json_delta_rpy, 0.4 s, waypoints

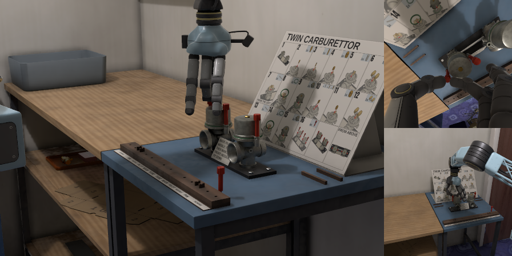R 776 202 932, 0 1 -100, -76 -65 0, 7, tips 0 -17 158, 30 95 176, 0 14 160, -30 102 174. Base. Camera -172 -953 1232, 59 77 -24, 79 -62 -3

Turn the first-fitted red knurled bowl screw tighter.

{"arm": {"position": {"x": -0.8, "y": 1.4, "z": -3.2}, "rotation": {"roll": 0.1, "pitch": -0.1, "yaw": -6.7}, "grip": 0.00, "thumb": {"thumb_x": 0.0, "thumb_y": 17.1, "thumb_z": -11.0}, "index": {"index_x": 0.0, "index_y": 0.1, "index_z": -0.1}, "middle": {"middle_x": 0.0, "middle_y": -26.9, "middle_z": -18.3}, "ring": {"ring_x": 0.0, "ring_y": 7.3, "ring_z": -4.9}}, "base": {"forward": -0.7, "left": 0.0, "turn_left": 0.0}}
